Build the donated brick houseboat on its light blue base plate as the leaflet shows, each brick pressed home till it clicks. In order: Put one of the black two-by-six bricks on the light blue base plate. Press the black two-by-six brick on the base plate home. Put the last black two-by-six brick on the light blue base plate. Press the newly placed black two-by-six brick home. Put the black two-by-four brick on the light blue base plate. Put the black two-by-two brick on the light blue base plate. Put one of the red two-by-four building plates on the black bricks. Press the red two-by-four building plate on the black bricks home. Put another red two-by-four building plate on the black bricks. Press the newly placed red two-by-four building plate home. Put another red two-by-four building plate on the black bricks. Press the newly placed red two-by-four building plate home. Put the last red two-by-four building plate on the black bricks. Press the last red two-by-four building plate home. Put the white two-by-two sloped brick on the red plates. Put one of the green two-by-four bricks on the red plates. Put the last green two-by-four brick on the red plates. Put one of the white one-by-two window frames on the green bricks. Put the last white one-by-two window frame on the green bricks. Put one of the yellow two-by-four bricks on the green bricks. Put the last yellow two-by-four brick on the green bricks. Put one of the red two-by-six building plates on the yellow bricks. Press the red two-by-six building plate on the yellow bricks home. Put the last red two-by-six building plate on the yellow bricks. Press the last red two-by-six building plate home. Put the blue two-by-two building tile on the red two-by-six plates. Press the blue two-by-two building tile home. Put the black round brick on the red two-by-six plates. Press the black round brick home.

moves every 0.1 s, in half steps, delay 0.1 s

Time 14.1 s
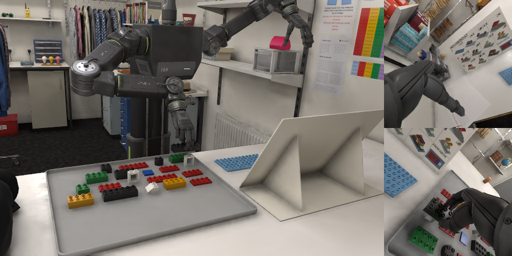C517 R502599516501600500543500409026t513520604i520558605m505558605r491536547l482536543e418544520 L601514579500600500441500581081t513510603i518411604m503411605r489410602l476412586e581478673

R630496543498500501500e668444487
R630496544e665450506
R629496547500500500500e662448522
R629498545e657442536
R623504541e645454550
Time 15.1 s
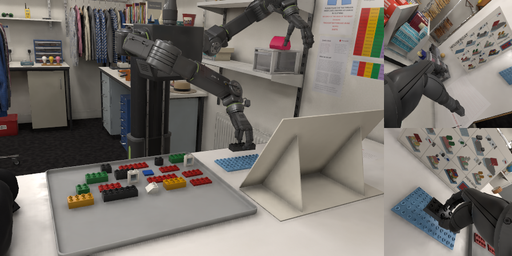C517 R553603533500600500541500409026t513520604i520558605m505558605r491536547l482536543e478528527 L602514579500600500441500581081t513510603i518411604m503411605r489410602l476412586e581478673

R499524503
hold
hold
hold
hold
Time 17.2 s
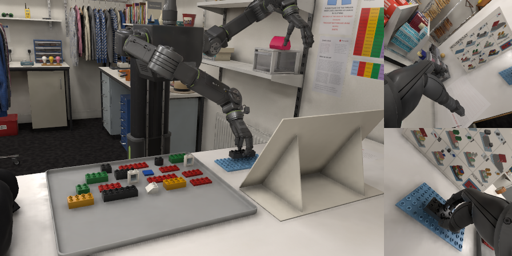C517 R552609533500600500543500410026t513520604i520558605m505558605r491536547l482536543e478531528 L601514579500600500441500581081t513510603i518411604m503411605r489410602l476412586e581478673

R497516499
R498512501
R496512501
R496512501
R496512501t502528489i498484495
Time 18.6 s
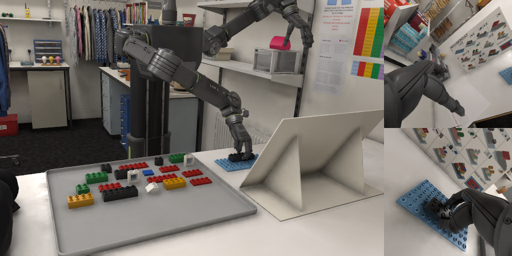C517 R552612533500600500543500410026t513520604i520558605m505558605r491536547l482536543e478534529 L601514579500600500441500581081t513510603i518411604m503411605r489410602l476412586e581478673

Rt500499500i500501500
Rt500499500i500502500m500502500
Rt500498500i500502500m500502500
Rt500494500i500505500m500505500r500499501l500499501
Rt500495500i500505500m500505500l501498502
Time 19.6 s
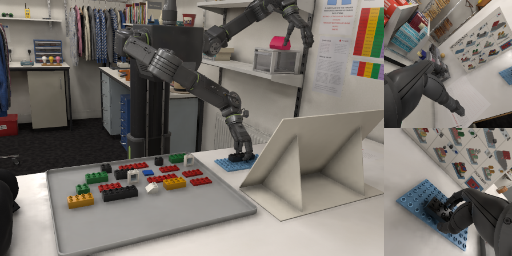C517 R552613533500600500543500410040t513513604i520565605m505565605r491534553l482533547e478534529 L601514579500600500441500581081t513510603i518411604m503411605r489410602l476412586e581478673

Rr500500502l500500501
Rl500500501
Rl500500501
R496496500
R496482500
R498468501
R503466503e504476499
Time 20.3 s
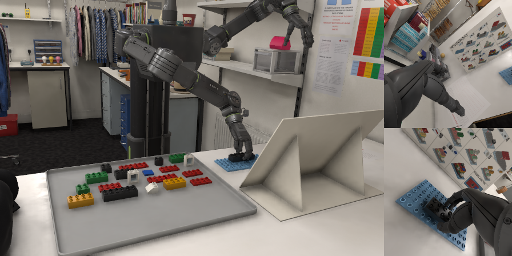C517 R552611533500600500543500410039t513514604i520565605m505565605r491534555l482533550e478534528 L601514579500600500441500581081t513510603i518411604m503411605r489410602l476412586e581478673

R507474506
R510486509
R512494508
hold
hold
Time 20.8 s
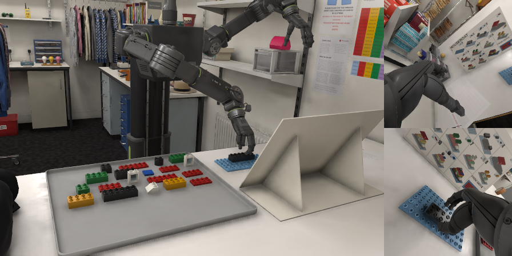C517 R554607534500600500543500410039t513514604i520565605m505565605r491534555l482533550e479530529 L601514579500600500441500581081t513510603i518411604m503411605r489410602l476412586e581478673

hold
Rt500502500i500498500m500498500
Rt500504500i500495500m500496500
Rm500496500
Rt500504500i500496500m500496500
Rt500503500i500496500m500496500
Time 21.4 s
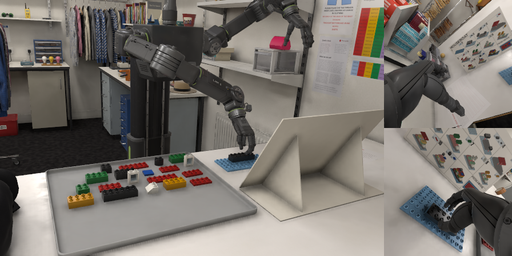C517 R554607534500600500543500410032t513517604i520561605m505562605r491534555l482533550e480531529 L601514579500600500441500581081t513510603i518411604m503411605r489410602l476412586e581478673

Rt500503500i500496500m500496500
Rt500503500i500496500m500496500
Rt500503500i500496500m500496500
Rt500503500i500496500m500496500
Rt500503500i500496500m500496500
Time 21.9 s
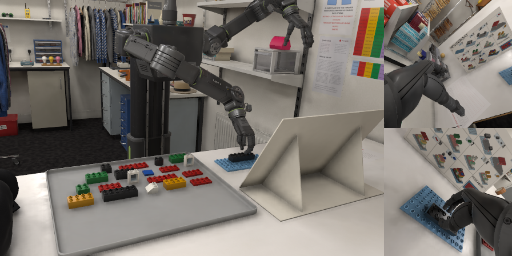C517 R554607534500600500543500410021t513521604i520555605m505555605r491534555l482533550e480531529 L601514579500600500441500581081t513510603i518411604m503411605r489410602l476412586e581478673

Rt500503500i500496500m500496500
Rt499503500i500496500m500496500
Rt499503500i500496500m500496500
Rt500504500i500496500m500496500
Rt500504500i500495500m500496500
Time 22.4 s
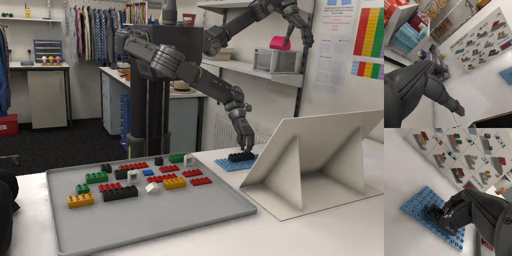C517 R554607534500600500543500410011t512526604i520549605m505549605r491534555l482533550e480531529 L601514579500600500441500581081t513510603i518411604m503411605r489410602l476412586e581478673

Rt500504500i500495500m500496500
Rt500504500i500495500m500496500
Rt500504500m500496500
Rt500504500
Rt500504500
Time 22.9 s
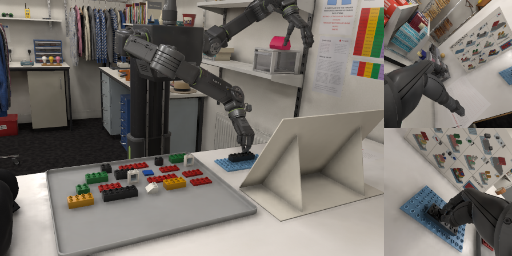C517 R554607534500600500543500410000t513532604i520542605m505543605r491534555l482533550e480531529 L601514579500600500441500581081t513510603i518411604m503411605r489410602l476412586e581478673

Rt500504500
R498498501500502500500t500501500i500499500
Rt501508497i499495498m500496498r500500499
Rt502517492i497490496m499491495r500500497l501501498
R496500501t502519491i497490496m499490495
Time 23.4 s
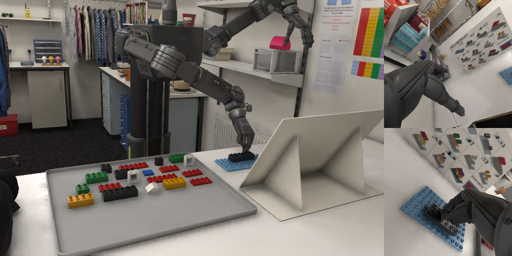C517 R554607534500600500542500409000t513535604i520541605m505542605r491534555l482533550e480531529 L601514579500600500441500581081t513510603i518411604m503411605r489410602l476412586e581478673

R496504501t501509497i498495498m500495498l501501498
R496510500t501500500i499499499m501501500r500500498l501500498
R496518500m501501500r500500498l500500498
R496524500t500501499r500500498l500500498
R496526501t500506497i499498499m500498499r500501499
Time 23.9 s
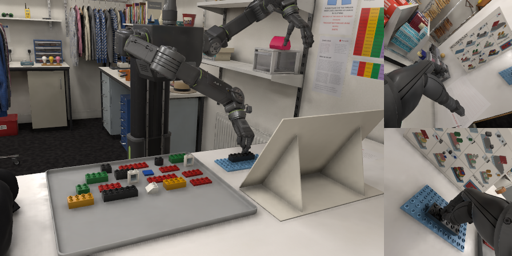C517 R554609535500600500542500409000t513536603i520540605m505540604r492534551l482533546e480532530 L601514579500600500441500581081t513510603i518411604m503411605r489410602l476412586e581478673

R497530499t502516493i498493497m499493496r500501499
R499530496t503524487i497489494m498489493r500501499l500501499
R497530493i496488494m499488493r500501498
R497530493l500501498
R496528500r500501498
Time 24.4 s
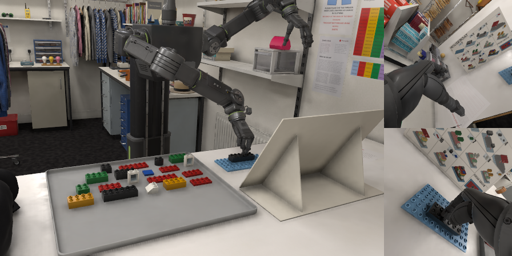C517 R554610535500600500542500409000t511539602i517538604m505539603r492535549l482534544e481533530 L601513579500600500441500581081t513510603i518411604m503411605r489410602l476412586e581478673

R496530500t505522489i497488494m499489494
R496532500i497489494
Rr500500499
R495528498t504521489
R495512498t503516492i497493496m500492496
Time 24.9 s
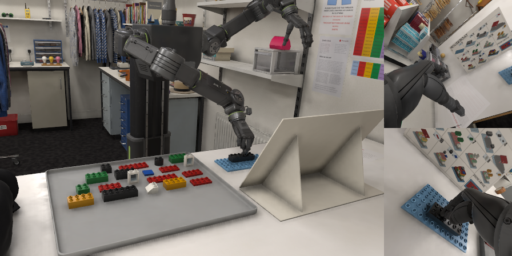C517 R554610535500600499542499409000t512540602i519537604m504539603r492536547l482535543e481534530 L601513580500600500441500581081t513510603i518411604m503411605r489410602l476412586e581478673

R495494498t503510496i498495498m500494498r500500501e497490497
R495482498l500500501e496484495
R496472500t501505498i498498499m501497499r500500502l500499502e495478493
R487474501t501502499i499499499m500499499r500499502e492482490
R478482498t501503499r500499502l501499502
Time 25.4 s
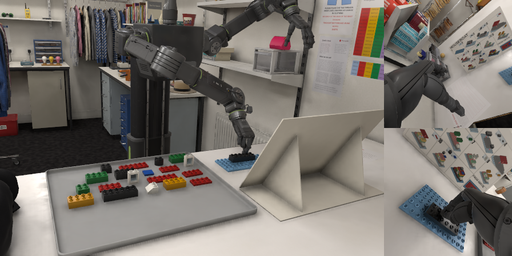C517 R554608534499600500542500409000t513539603i519539604m505539604r492536549l482534544e480532530 L602514578500600500441500581081t513510603i518411604m503411605r489410602l476412586e581477673

R469492491t501506498i499498499m499497498r500499502
R465502486t501507498i499497499
R472510487t502508497m500496498
R485516493t502509496i499496498
R493522498r500500499
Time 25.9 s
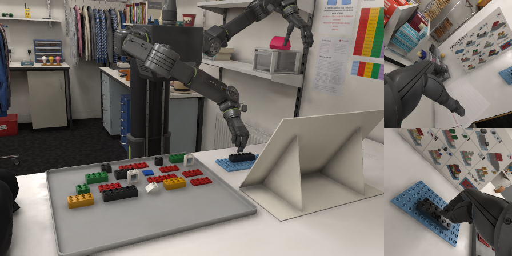C517 R549607532500600500542500409000t513540603i520539605m505540604r492534551l482533546e476530526 L601514579500600500441500581081t513510603i518411604m503411605r489410602l476412586e581478673

R496524501t500500499i500499500m499499500r500500498l500500498
R497524503t499497500i500501500m499500500l500501499
R496524501i500499500m499500501r500501499
R496524501t500501499i499498499m500499500r500500501l500500501
R496526501t500501500r500500502l500499502
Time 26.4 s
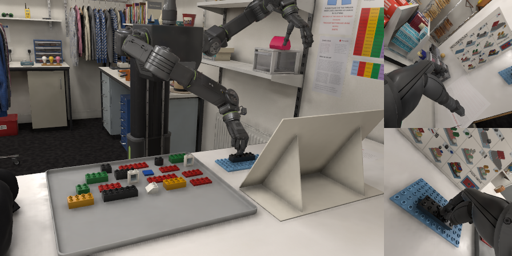C517 R549610532500600500542500409000t512540602i520539604m504539604r492535549l482534545e476532527 L601513580500600500441500581081t513510603i518411604m503411605r489410602l476412586e581478673

R496526501m500499500
Rt501502500
R496528501i499498500r500500501
R496530501
Rm501498500
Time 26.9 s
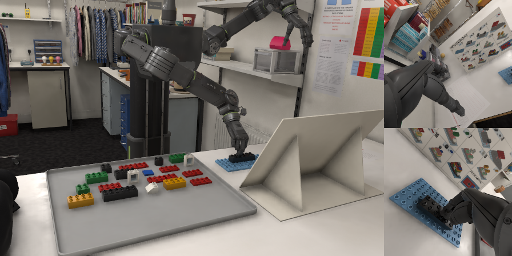C517 R549610532500600499542499409000t512540602i520538604m504539603r492535552l482533547e476533527 L601513580500600500441500581081t513510603i518411604m503411605r489410602l476412586e581478673

hold
hold
hold
R496514501e501502502
R497498499e499488498
R497488499
